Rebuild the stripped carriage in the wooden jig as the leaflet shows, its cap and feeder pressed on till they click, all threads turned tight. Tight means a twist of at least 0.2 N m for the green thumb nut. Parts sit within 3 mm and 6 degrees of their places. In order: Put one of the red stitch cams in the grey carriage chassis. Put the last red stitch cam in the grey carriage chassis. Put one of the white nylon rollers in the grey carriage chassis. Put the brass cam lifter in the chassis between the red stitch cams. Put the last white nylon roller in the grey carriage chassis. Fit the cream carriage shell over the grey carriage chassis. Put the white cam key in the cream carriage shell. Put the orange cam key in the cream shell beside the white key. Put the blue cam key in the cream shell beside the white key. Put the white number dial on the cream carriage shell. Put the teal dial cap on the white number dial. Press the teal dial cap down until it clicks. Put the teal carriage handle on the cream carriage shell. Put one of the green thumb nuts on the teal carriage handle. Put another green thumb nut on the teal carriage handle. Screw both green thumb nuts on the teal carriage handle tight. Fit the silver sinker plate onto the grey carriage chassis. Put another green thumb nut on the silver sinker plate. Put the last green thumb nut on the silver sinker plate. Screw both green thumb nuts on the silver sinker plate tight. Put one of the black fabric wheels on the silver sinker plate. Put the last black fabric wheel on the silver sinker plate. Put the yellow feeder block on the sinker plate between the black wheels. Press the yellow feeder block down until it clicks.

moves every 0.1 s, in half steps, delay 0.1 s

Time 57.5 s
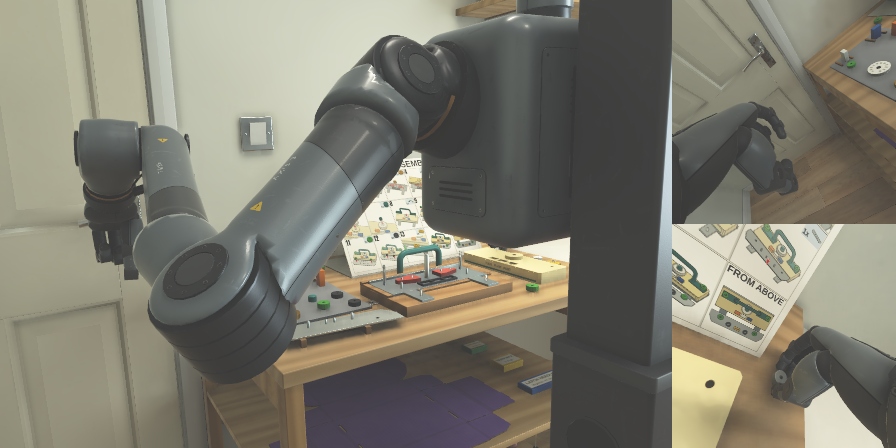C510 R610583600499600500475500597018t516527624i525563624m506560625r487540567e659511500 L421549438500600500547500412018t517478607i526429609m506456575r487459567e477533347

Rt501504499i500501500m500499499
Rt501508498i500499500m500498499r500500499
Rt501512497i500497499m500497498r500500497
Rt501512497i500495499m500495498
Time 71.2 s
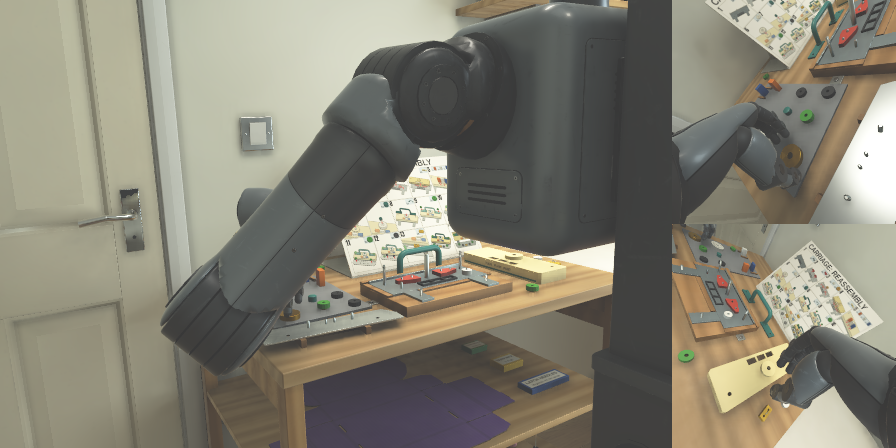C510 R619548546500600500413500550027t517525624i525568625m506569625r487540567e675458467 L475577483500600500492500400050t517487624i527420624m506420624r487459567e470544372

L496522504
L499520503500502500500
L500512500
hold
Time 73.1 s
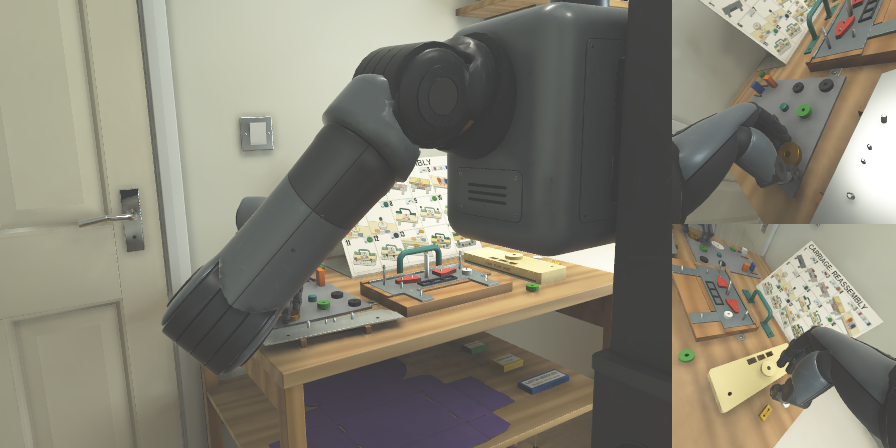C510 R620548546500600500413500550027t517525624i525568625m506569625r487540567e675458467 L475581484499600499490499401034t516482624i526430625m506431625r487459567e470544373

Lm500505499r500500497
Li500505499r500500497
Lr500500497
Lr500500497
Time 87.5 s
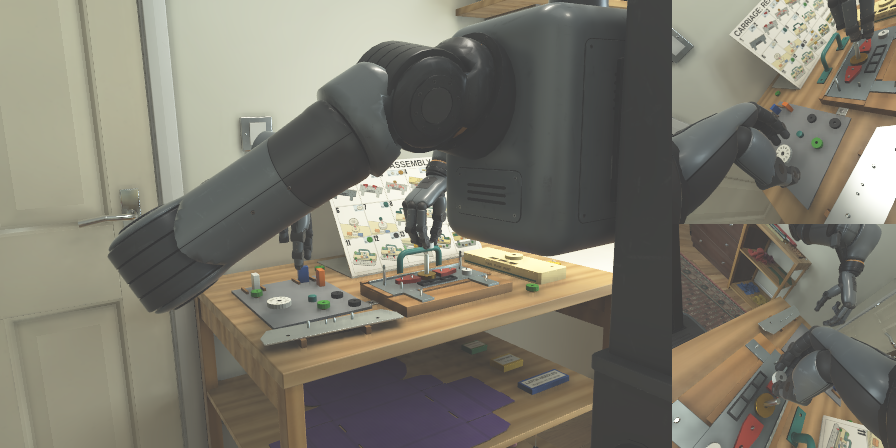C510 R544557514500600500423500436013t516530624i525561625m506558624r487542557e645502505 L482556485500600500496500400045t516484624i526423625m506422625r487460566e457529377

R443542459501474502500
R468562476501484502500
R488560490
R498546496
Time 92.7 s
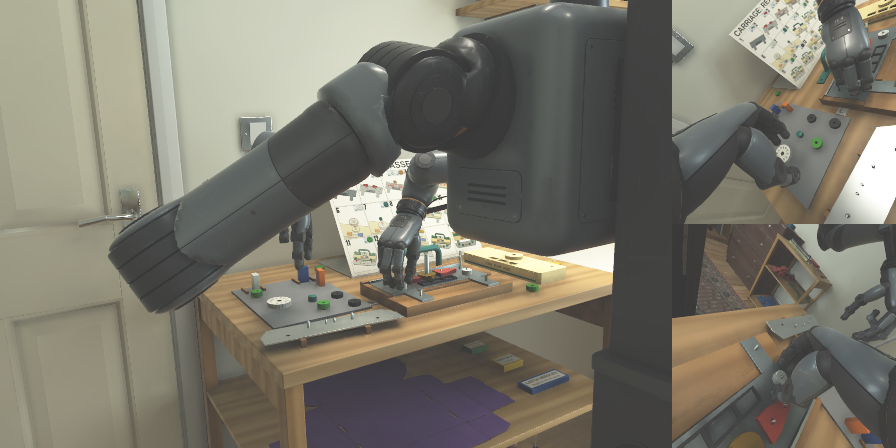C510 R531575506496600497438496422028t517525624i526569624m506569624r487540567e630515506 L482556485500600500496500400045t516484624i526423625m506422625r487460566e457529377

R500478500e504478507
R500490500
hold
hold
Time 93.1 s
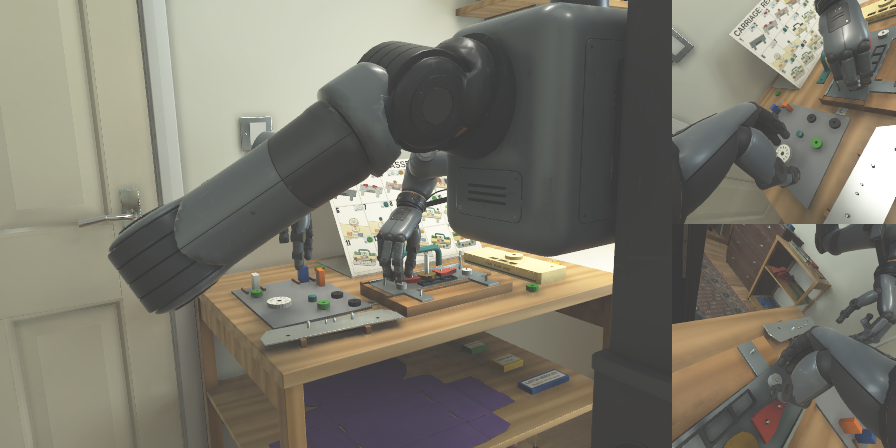C510 R531571506496600497438496422028t517525624i526569624m506569624r487540567e630513507 L482556485500600500496500400045t516484624i526423625m506422625r487460566e457529377

Rt500499500i500502501
Rt500491501i501511502m500506501r500499505
Rt500478501i502520502m500518502r500503526
Rt500472499i503530499m500530501r498529550
Rt500473497i503526497m500525500r496557547
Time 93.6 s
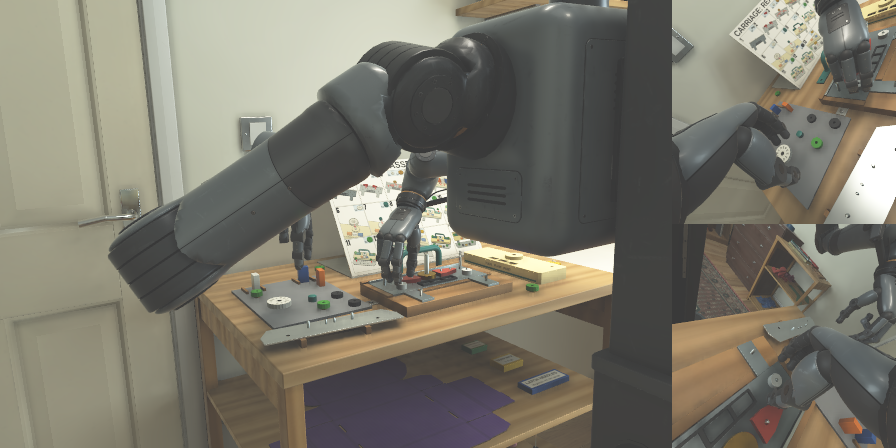C510 R531571506496600497438496422057t517510625i527585627m506581626r487540585e630513507 L482556485500600500496500400045t516484624i526423625m506422625r487460566e457529377

Rt500482497m500520498r495556525
Rr497538503
Rr498518498
Rr499508498
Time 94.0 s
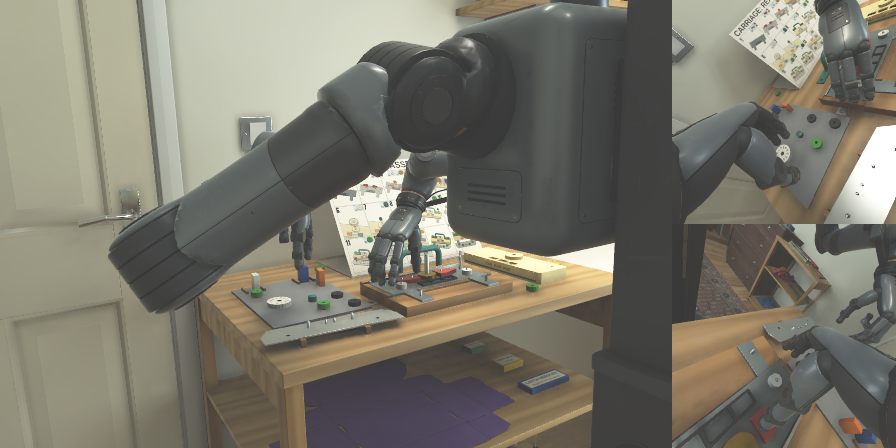C510 R531571506496600497438496422096t517488622i529606623m506606625r482602622e630513507 L482556485500600500496500400045t516484624i526423625m506422625r487460566e457529377

hold
hold
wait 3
R503474501t500501500i500499500m500499500r500499500
R507446505
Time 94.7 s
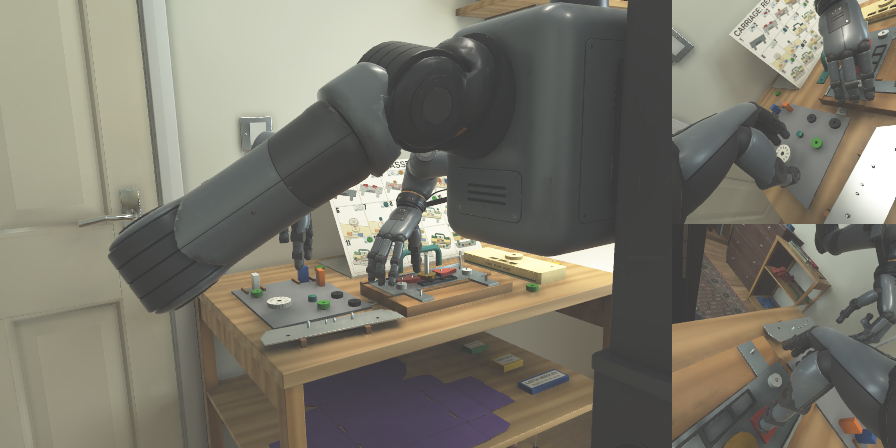C510 R531571506496600497438496422096t517487622i529606623m506607625r482607621e630513507 L482556485500600500496500400045t516484624i526423625m506422625r487460566e457529377

R527436518500504500500
R550444533499510498500
R571466547499512498500
R581488553500512500500
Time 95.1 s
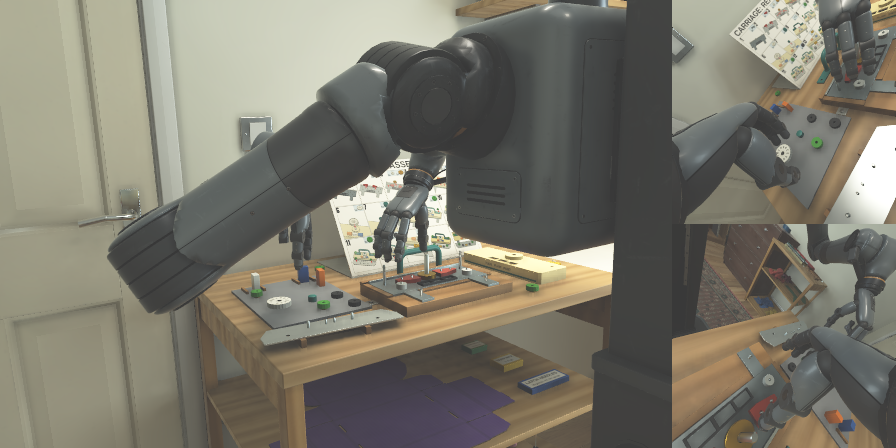C510 R537559510496600498435496424096t517488622i529605623m506606625r482606621e637507507 L481556485500600500496500400045t516484624i526423625m506422625r487460566e457529377

R584500556502514499500e563468479
R587500557501514497500
R586500555501514497500
R584500556499514498500
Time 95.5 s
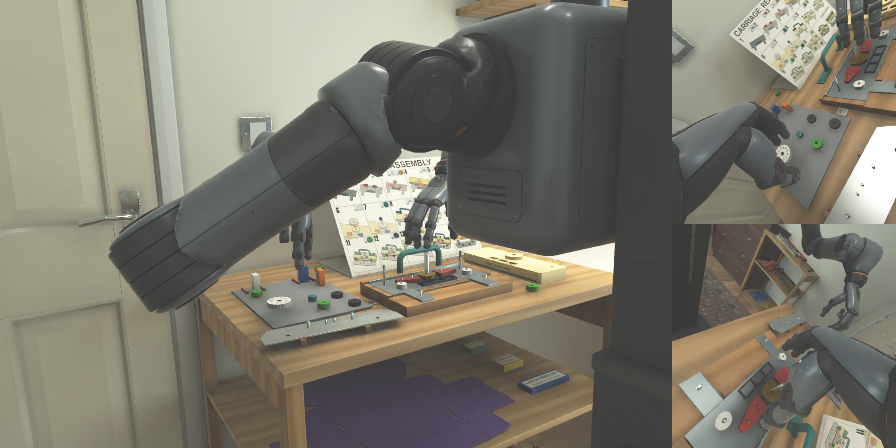C510 R555557522497600499428497431096t517488622i529605623m506606625r482606621e650501503 L482556485500600500496500400045t516484624i526423625m506422625r487460566e457529377

R585500558499514498500
R587500557501514497500
R586502555501514497500e530470480
R584500556501514497500
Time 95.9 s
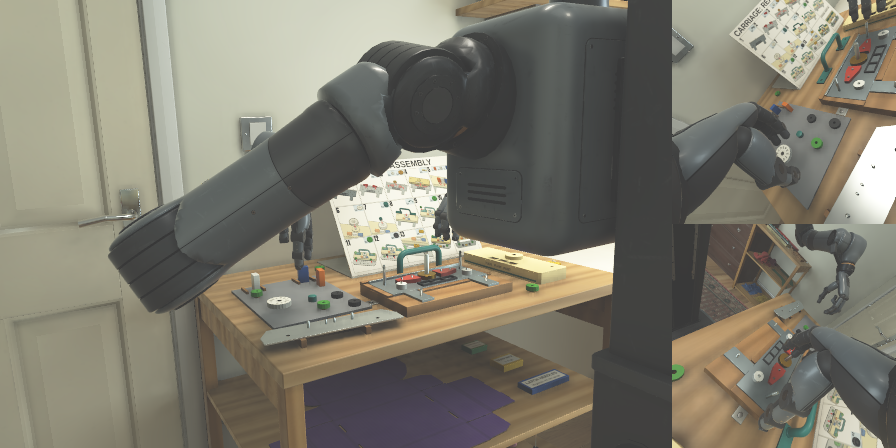C510 R574557534497600499421498439096t517488622i529605623m506606625r482606621e660497497 L482556485500600500496500400045t516484624i526423625m506422625r487460566e457529377

R584500556501514497500
R586504555501512497500
R582516555501512497500
R575530550501512497500
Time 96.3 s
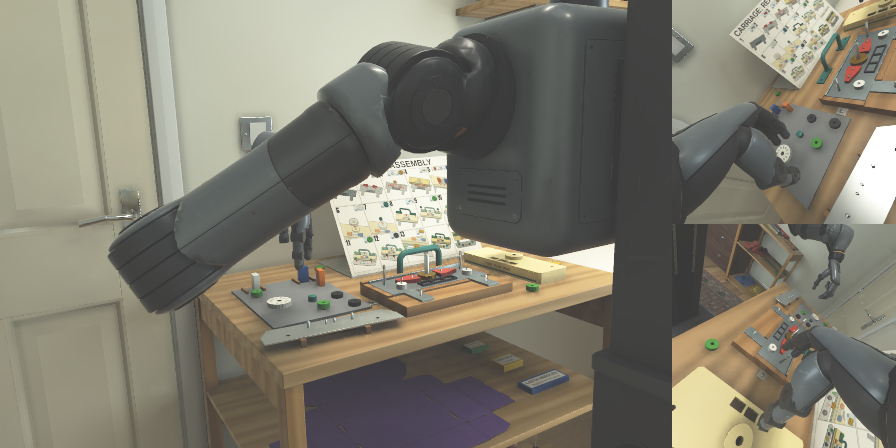C510 R593557546499600500415499447096t517488622i529605623m506606625r482606621e664493494 L482556485500600500496500400045t516484624i526423625m506422625r487460566e457529377

R550550533499508498500
R527564518499504498500
R510560506e490514507
R503546501
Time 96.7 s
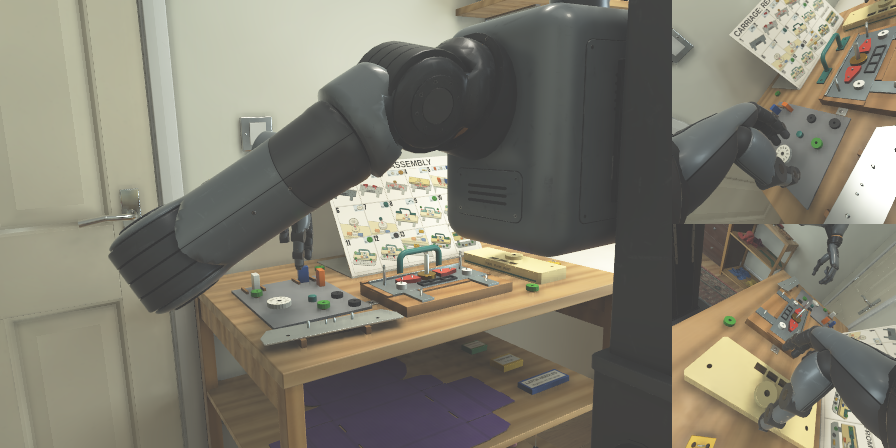C510 R604566554499600499412499453096t517488622i529605623m506606625r482606621e663497494 L482556485500600500496500400045t516484624i526423625m506422625r487460566e457529377

R498524501
hold
hold
hold
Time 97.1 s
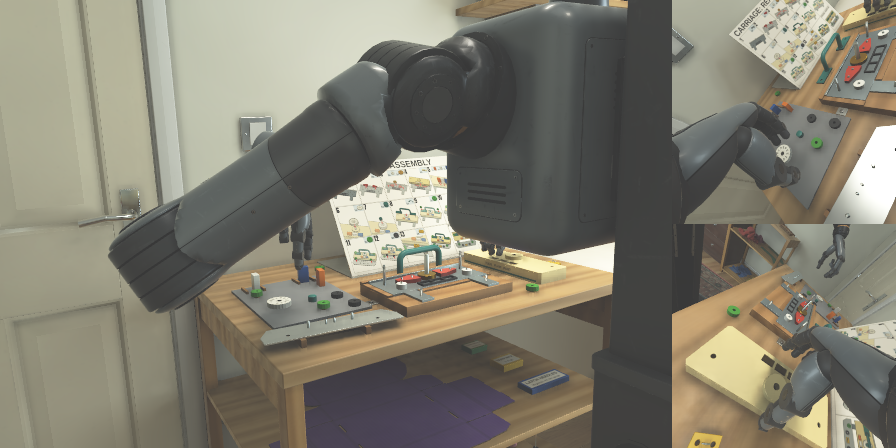C510 R604572555500600500412500453096t517488622i529605623m506606625r482606621e662499495 L482556485500600500496500400045t516484624i526423625m506422625r487460566e457529377

hold
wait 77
R502516499
R504528498502502499500
R504532498
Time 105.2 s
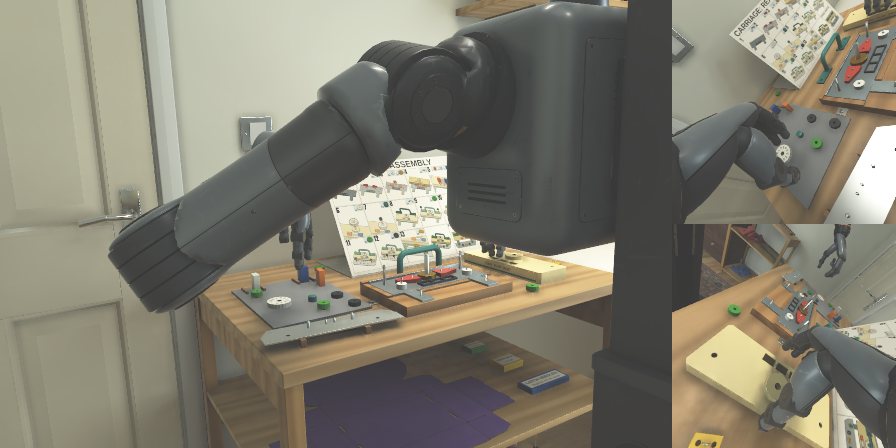C510 R605574554500600500412500453096t517488622i529605623m506606625r482606621e662499495 L482556485500600500496500400045t516484624i526423625m506422625r487460566e457529377

R502530499500500500500
R500526500
R500520500
R500512500
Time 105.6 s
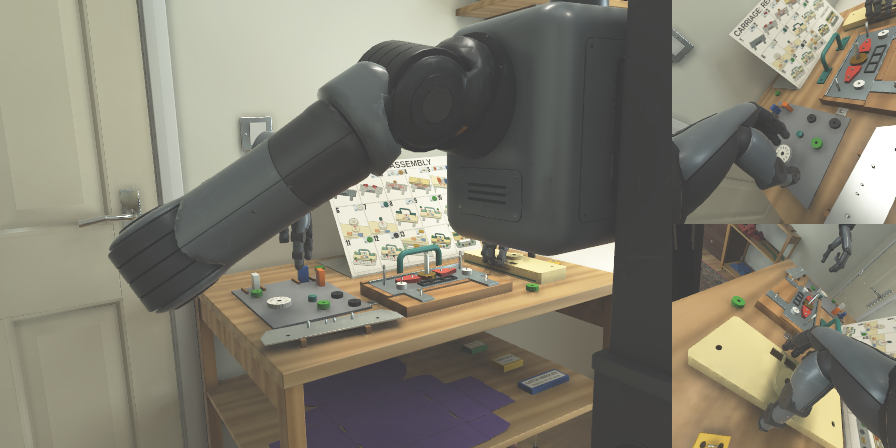C510 R605579554500600500411500454096t517488622i529605623m506606625r482606621e661502495 L482556485500600500496500400045t516484624i526423625m506422625r487460566e457529377

hold
hold
hold
R500502500
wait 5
Rt500504501i500497501m500499500r500498500
Rt500511502i499491502m500495500r501495500
Ri499491501r500495500
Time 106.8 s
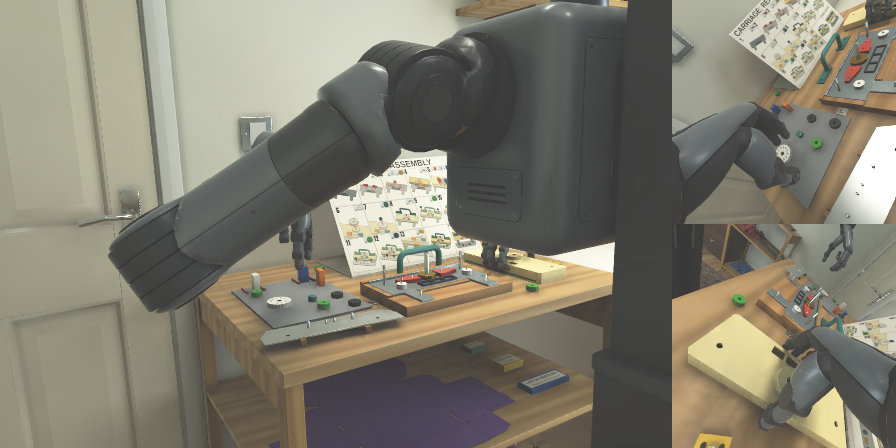C510 R605580554500600500411500454096t517491622i529603624m506605625r482605621e661503495 L482556485500600500496500400045t516484624i526423625m506422625r487460566e457529377

Rt500507501m500495500r500495500
Rt500501500i500501500m500495500r501495500
Rm500495500r501494500
Rm500499500r500499500
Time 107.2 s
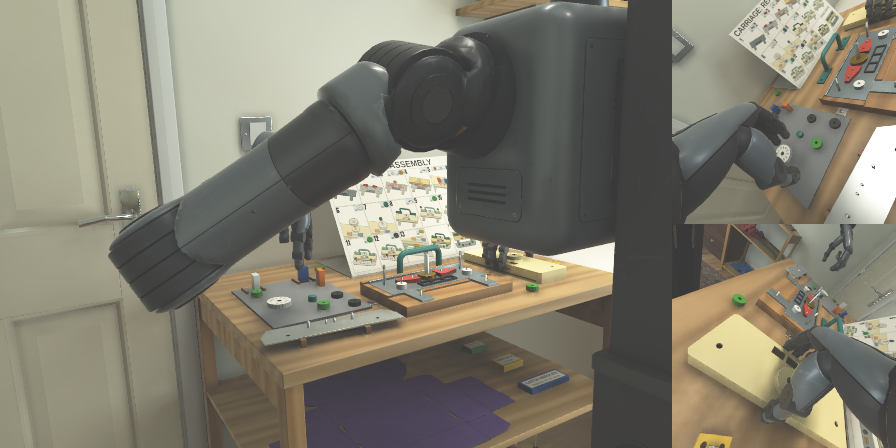C510 R605580554500600500411500454087t517496623i528599624m506600625r483599621e661503495 L482556485500600500496500400045t516484624i526423625m506422625r487460566e457529377

Rt500512502i499493501m500499500r500498500
Rt500525501i499486501m500496500r500497501
Rt501536499i499480501m500491500r500495501
Rm500490500r500494501
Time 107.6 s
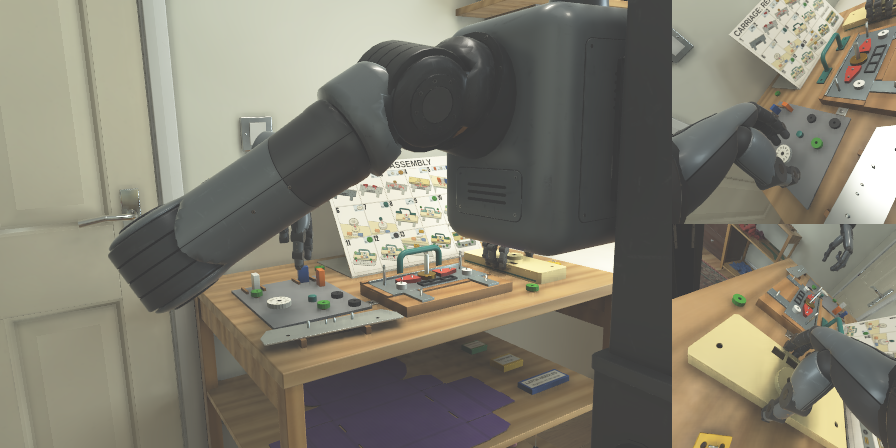C510 R605580554500600500411500454084t516498624i528598625m506599625r483598621e661503495 L482556485500600500496500400045t516484624i526423625m506422625r487460566e457529377

Ri498479501m500489500
hold
Rt502534498
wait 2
R500492500
R500480500
R500466500
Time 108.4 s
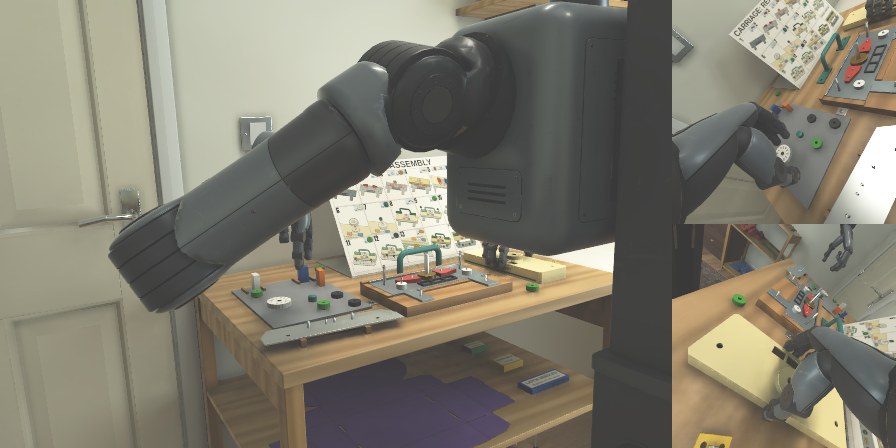C510 R605580554500600500411500454083t516498623i528597624m506598625r483598621e661503495 L482556485500600500496500400045t516484624i526423625m506422625r487460566e457529377

R499454498
R499438498
R497422499
R487422493500490500500t503535499m500490500
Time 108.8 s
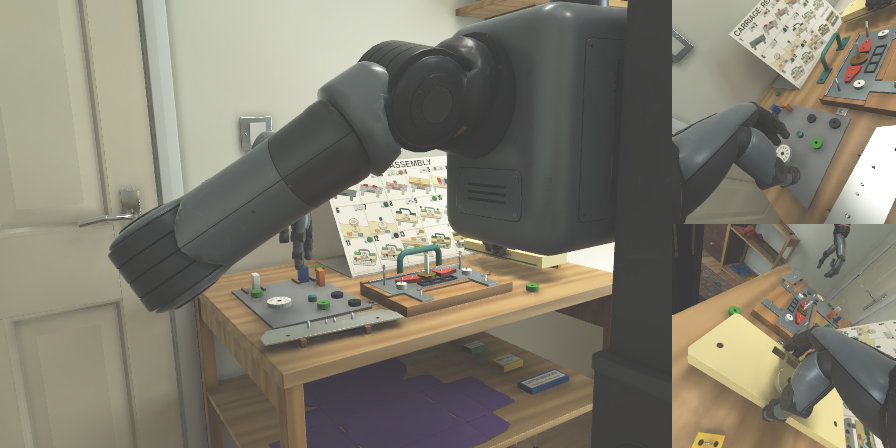C510 R605570554500600500411500454083t516498623i528597624m506598625r483598621e663498494 L482556485500600500496500400045t516484624i526423625m506422625r487460566e457529377

R472430485500478500500
R460454478498468501500e483488515
R454476476498464501500e478498518
R454494476500464500500e474510520
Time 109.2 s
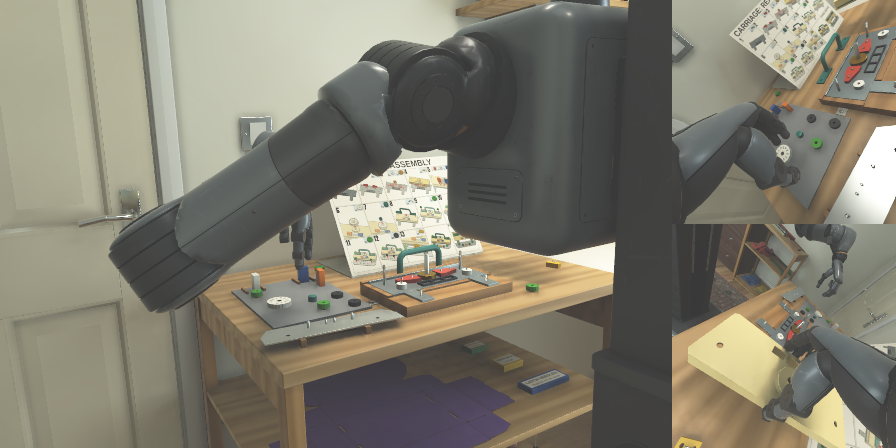C510 R600555551500600500419500441083t516498623i528597624m506598625r483598621e663493495 L482556485500600500496500400045t516484624i526423625m506422625r487460566e457529377

R456502475500464500500e471514522
R455504473500464500500e467512523
R456504475500464500500
R455504473500464500500
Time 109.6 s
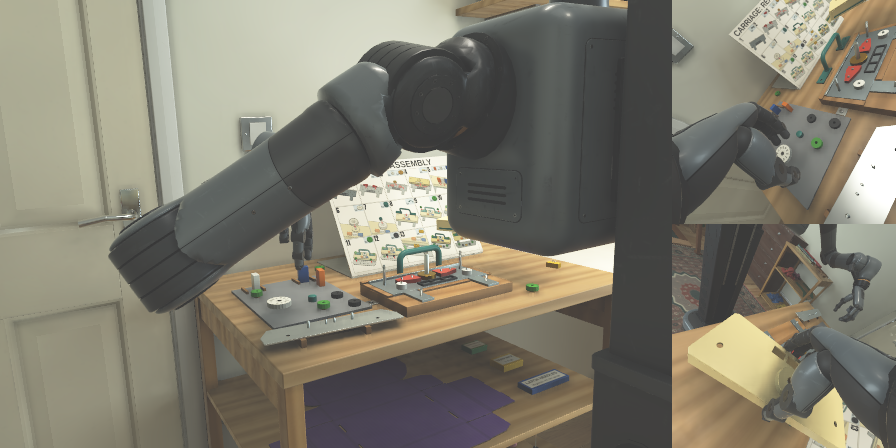C510 R590554546500600500438500421083t516498623i528597625m506598625r483598621e656496499 L482556485500600500496500400045t516484624i526423625m506422625r487460566e457529377

R455504473500464500500
R455504473500464500500
R456504475500464500500
R456504475500464500500
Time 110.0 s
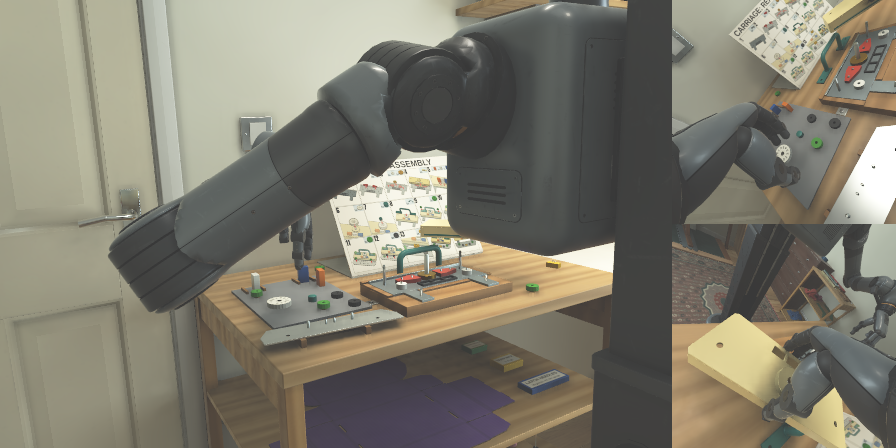C510 R582555541500600500459500409083t516498623i528597624m506598625r483598621e649500504 L482556485500600500496500400045t516484624i526423625m506422625r487460566e457529377

R456502475500464500500
R455504473500464500500
R456504475500466500500
R455504473500464500500e454490516
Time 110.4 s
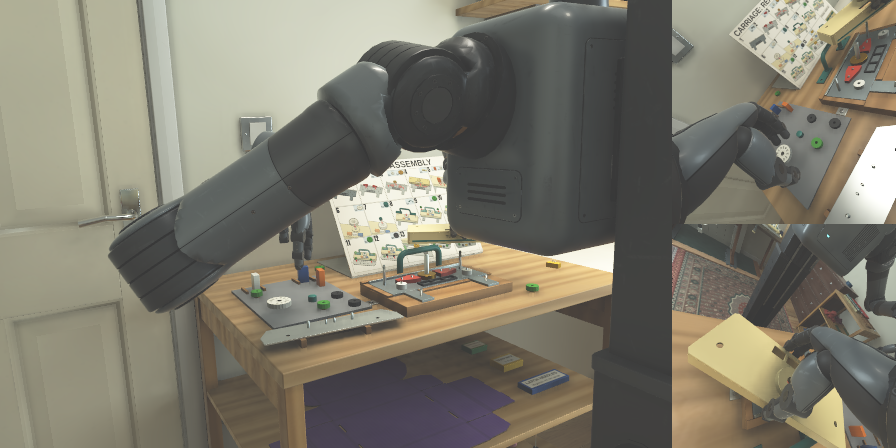C510 R571556535500600500489500401083t516498623i528597624m506598625r483598621e640503507 L482556485500600500496500400045t516484624i526423625m506422625r487460566e457529377

R456504475500464500500e453480517
R456502475500464500500e454478515
R455502473500464500500e448480513
R455502473500464500500e447480511
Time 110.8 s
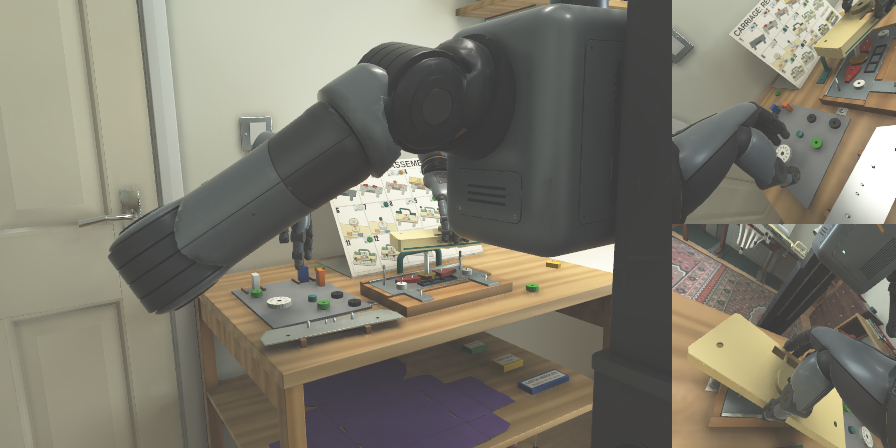C510 R561556530500600500516500401083t516498623i528597624m506598625r483598621e629501510 L482556485500600500496500400045t516484624i526423625m506422625r487460566e457530377

R456504475500466500500t504535499r500495501e446478509
R462508479500470500500e450476507
R469512482501474502500e458474506
R480512488499484503500e477482503
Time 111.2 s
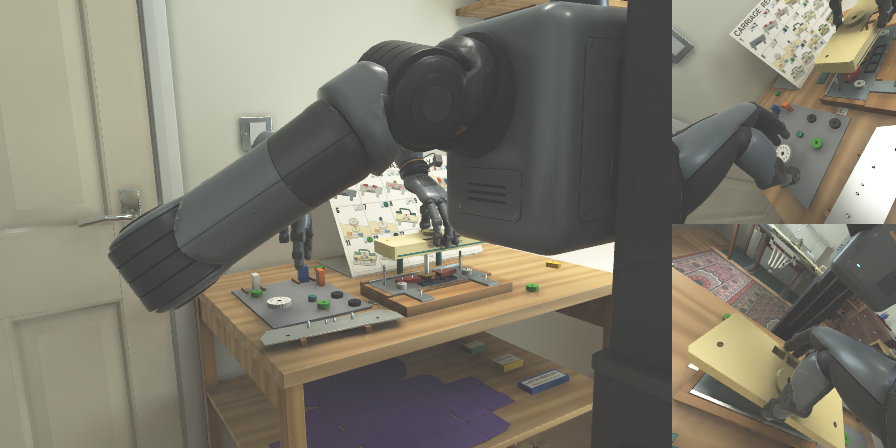C510 R552557524500600500541500409083t517498623i528597624m506598625r483598621e618497512 L482556485500600500496500400045t516484624i526423625m506422625r487460566e457529377

Ri499480501r499496500
R500500500500500500500
hold
hold
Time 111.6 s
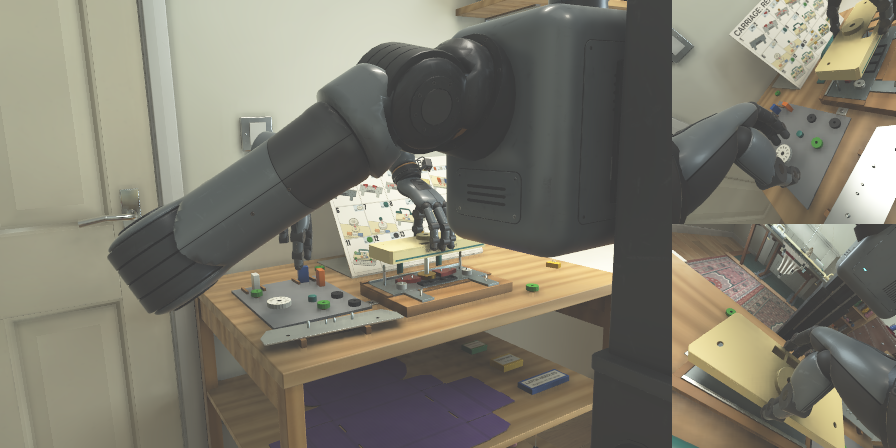C510 R549558523499600500547500412083t518498623i528597624m506598625r483598621e615495513 L482556485500600500496500400045t516484624i526423625m506422625r487460566e457530377

R500508500500498500500
R502516499t502535499i499480502r500495501
R502522499
R502524499500498500500
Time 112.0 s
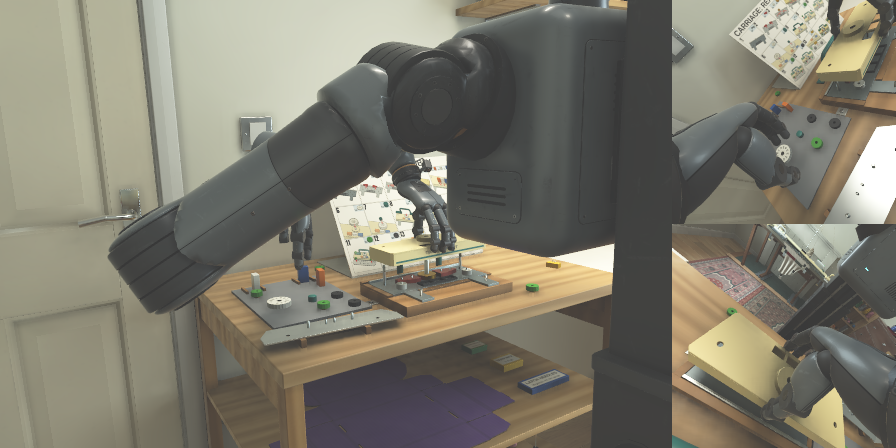C510 R549560523500600500548500412083t518498623i528597624m506598625r483598621e614496513 L482556485500600500496500400045t516484624i526423625m506422625r487460566e457530377

R502524499
R500520500
R500514500
R500510500
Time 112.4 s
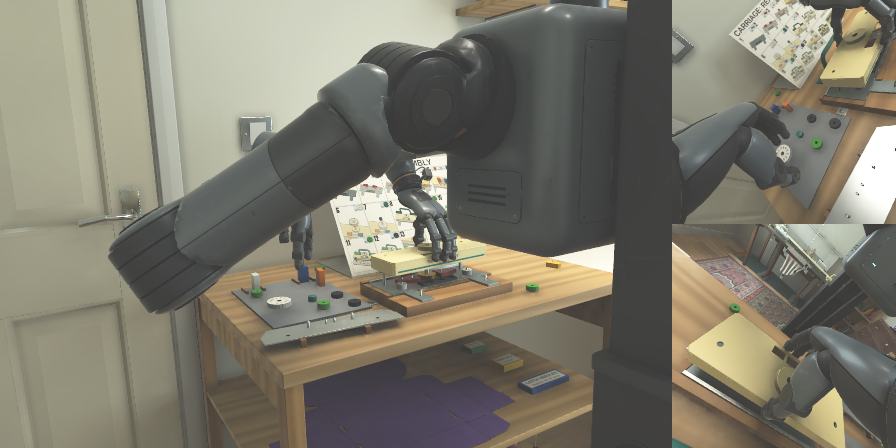C510 R550565523500600500549500413083t518498624i528597625m506598625r483598621e614498512 L482556485500600500496500400045t516484624i526423625m506422625r487460566e457530377

R500508500t501535499i499479501r500496500
R500508500
R500508500
hold
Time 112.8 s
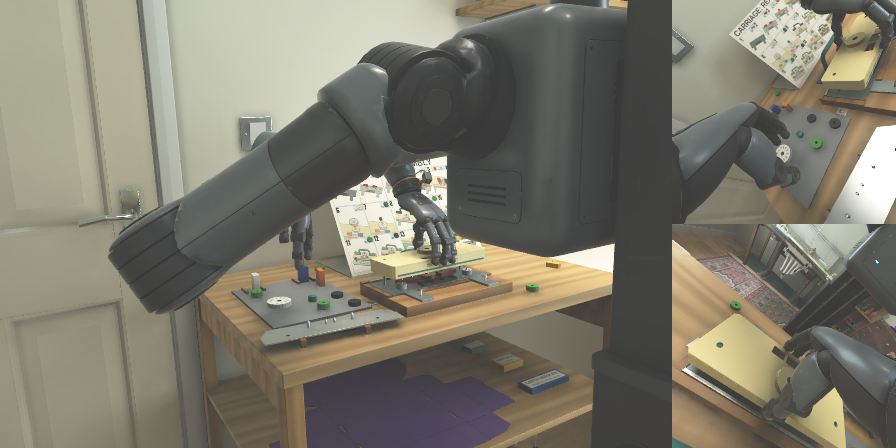C510 R550566523500600500549500413083t516498623i528597625m506598625r483598621e613499512 L482556485500600500496500400045t516484624i526423625m506422625r487460566e457530377

Ri499480501r500495501
hold
hold
R500502500
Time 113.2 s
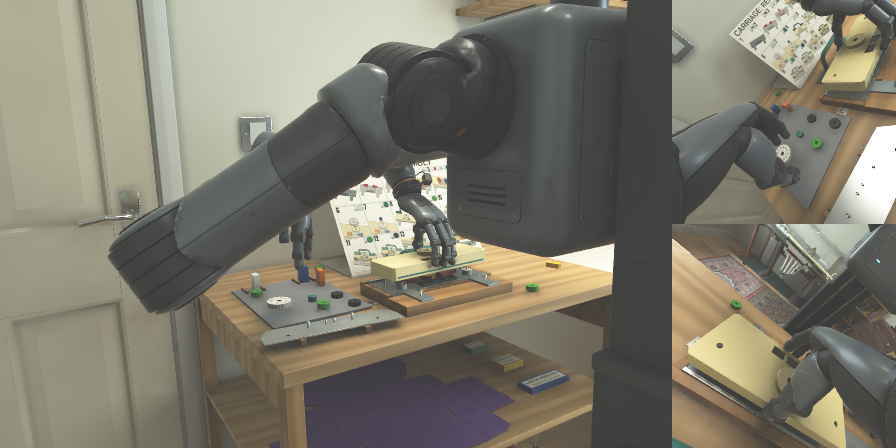C510 R550567523500600500549500413083t516498623i528597625m506598625r483598621e613500512 L482556485500600500496500400045t516484624i526423625m506422625r487460566e457530377

R497504499
R497506499
R500508500
R500508500
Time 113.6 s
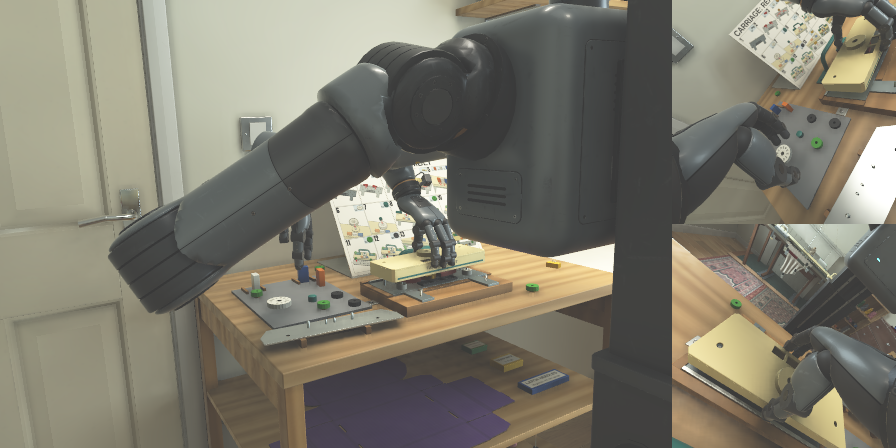C510 R549568523500600500549500413083t516498624i528597625m506598625r483598621e613500512 L482556485500600500496500400045t516484624i526423625m506422625r487460566e457530377

R500510500
R500510500
R500510500
R500512500t503535499i499480501r499496500
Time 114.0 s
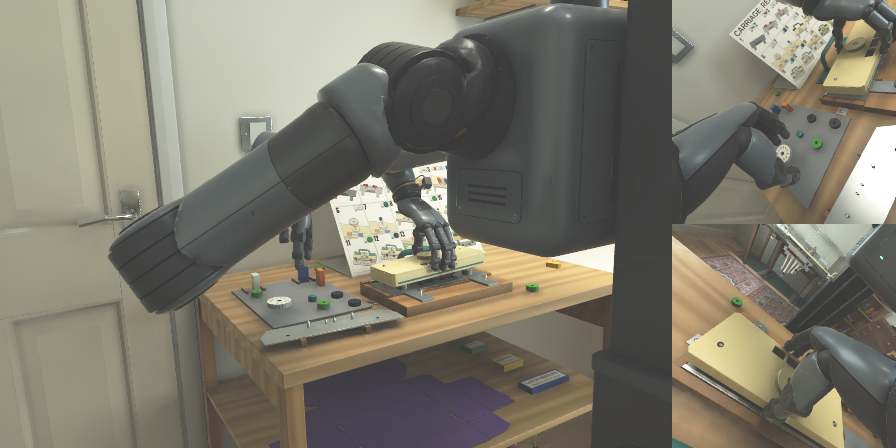C510 R549569523500600500549500413083t516498624i528597625m506598625r483598621e613501512 L482556485500600500496500400045t516484624i526423625m506422625r487460566e457530377

R500512500
R499510498
Ri499479502r499495501
hold
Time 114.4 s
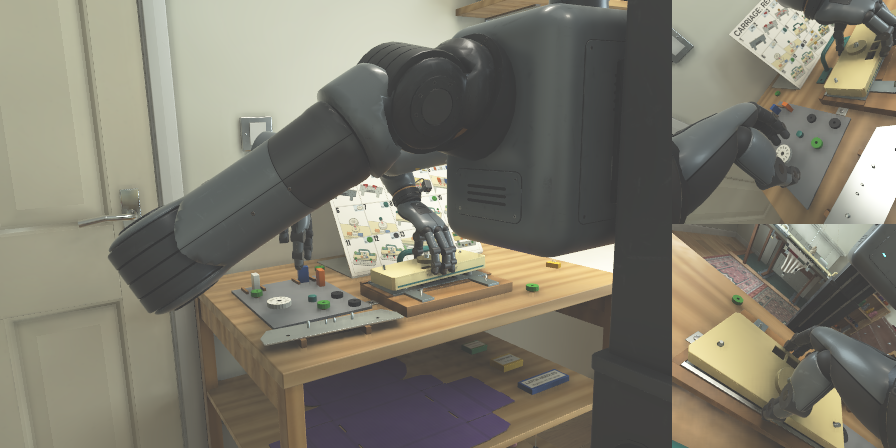C510 R549571523500600500549500413083t517498624i528597624m506598625r483598621e612502512 L482556485500600500496500400045t516484624i526423625m506422625r487460566e457530377

hold
R500502500
R500506500500502500500
R500508500
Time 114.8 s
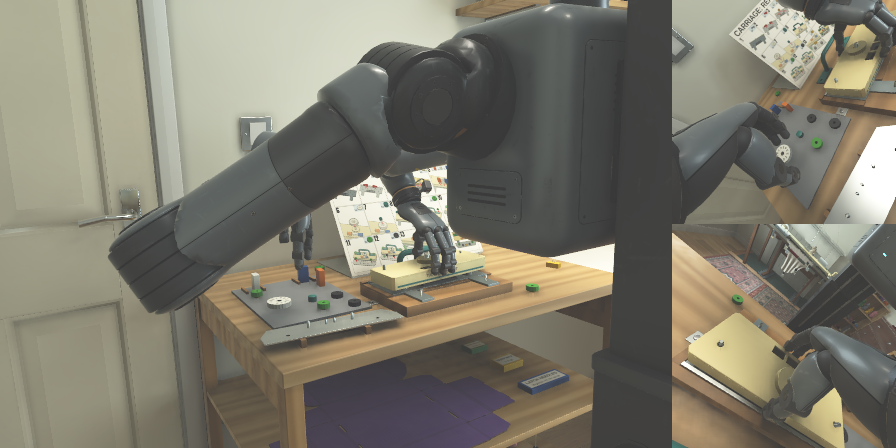C510 R549571523500600500548500413083t517498624i528597625m506598625r483598621e612502512 L482556485500600500496500400045t516484624i526423625m506422625r487460566e457530377

R500508500i499479501r499496500
R500508500i499479501r499496500
R500508500i499479501r499495500
R500506500500498500500i499480501r499495501
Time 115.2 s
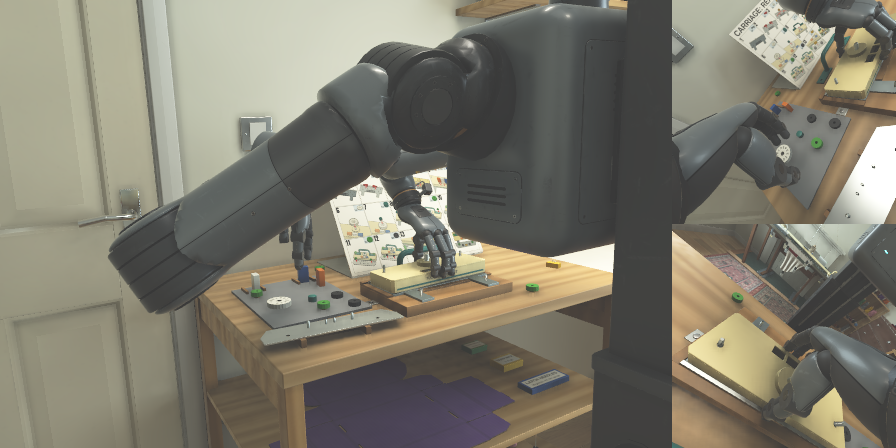C510 R549573523500600500548500412083t517498624i528597625m506598625r483598621e612503512 L482556485500600500496500400045t516484624i526423625m506422625r487460566e457530377

R500502500500496500500i499480501r499494501
R500500500500498500500i499479501r499494501
R499500498500502500500i499479501r499495501
R500502500500504500500i499479501r499495501
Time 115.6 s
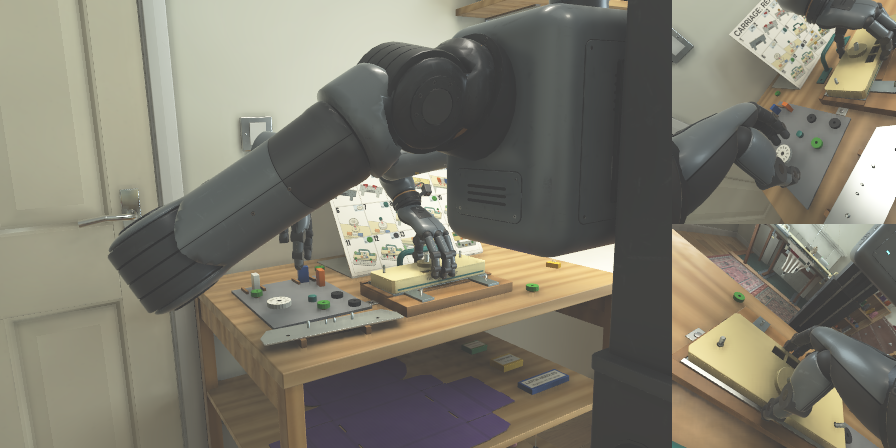C510 R549573523500600500549500413083t517498624i528597625m506598625r483597621e612503511 L482556485500600500496500400045t516484624i526423625m506422625r487460566e457530377

R502502499500504500500t501535499i499480501r499495501
Ri499480501r499495500
R501500502500498500500t502535499i499480501r499495500
Ri499480501r499495501
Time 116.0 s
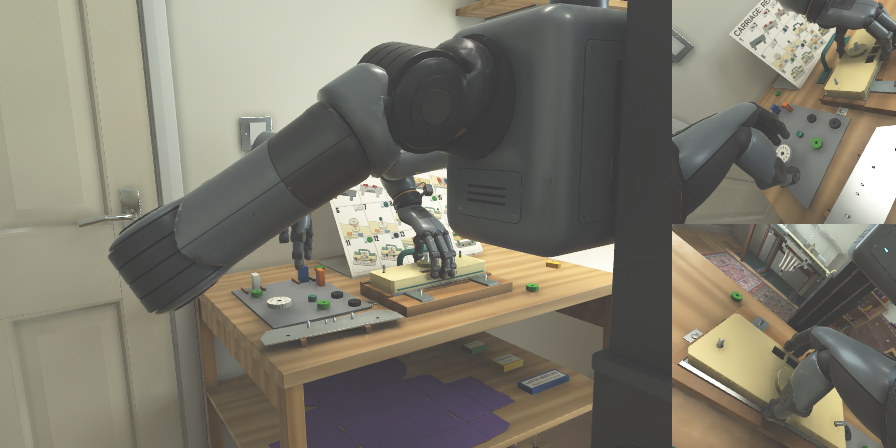C510 R549573523499600500547500412083t516498624i528597625m506598625r483598621e613503511 L482556485500600500496500400045t516484624i526423625m506422625r487460566e457530377

R500502500i499480501r499494501
R499506498i499480501r499494501
R499508498t503535499i499480501r499495501e496492502
R500508500i499480501r499495501
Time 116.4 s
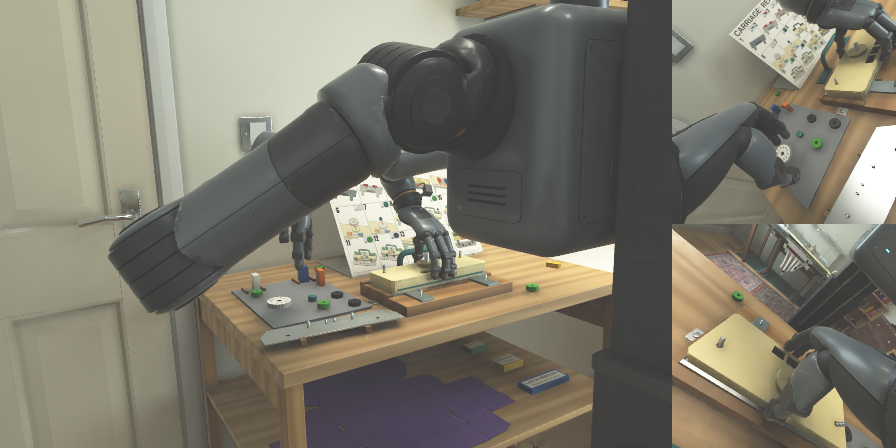C510 R549574523499600500548500412083t516498624i528597625m506598625r483598621e612503511 L482556485500600500496500400045t516484624i526423625m506422625r487460566e457530377

Ri499480501r499495501
Ri499480501r499495501
Ri499480501r499495500
Ri499480501r499495500
Ri499480501r499495501
Rt502526500i500485501m500493500r499496501
Rt501509501i500495501m500498500r500499500
Rt500499500i500501500m500501500r500501500
Rt500499500i500501500m500501500r500501500
